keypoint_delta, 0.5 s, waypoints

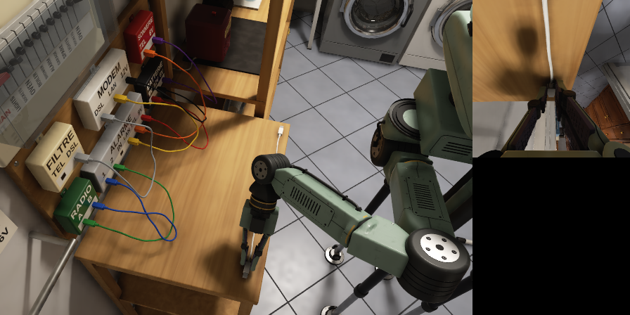R 82 846 329, -15 82 -56, 97 0 -25, 14. Base. Camera 873, 5 79 61, 100 -6 0

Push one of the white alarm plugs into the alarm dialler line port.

R497448516500501504472501507 B500500500
